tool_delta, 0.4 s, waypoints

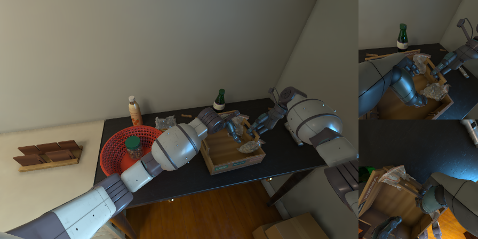R 380 656 593, -85 46 -24, 44 89 12, 0, tips 21 60 149, 27 72 153, 6 67 151. L 282 628 547, 65 75 -14, 0 -18 -98, 78, tips 22 -9 153, 30 -107 155, 6 -107 154. Base. Head 12 44. Camera 1527, 0 69 72, 100 0 0

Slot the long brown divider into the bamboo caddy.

R499499499500500500500t504521489i502478491m500496498 L494496632500500500501t500500500i500500500m500500500 B500500500 E499500
